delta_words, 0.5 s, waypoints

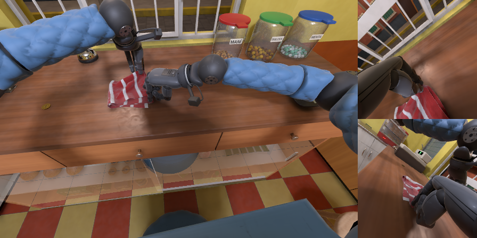R -92 333 358, -42 90 13, -86 -44 26, 0, tips 23 43 81, 23 47 124, 6 44 75, -13 40 67. L -145 304 484, 0 100 0, 22 0 -98, 0, tips 17 -38 124, 24 -52 125, 6 -49 125, -13 -47 121. Camera 1268, 0 78 62, 100 0 0

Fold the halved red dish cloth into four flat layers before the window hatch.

R down 1 tipaway 0t500501500i500501500m500500501r500499501 L left 1 down 5 away 6t505464482i498523489m500511494r500500500
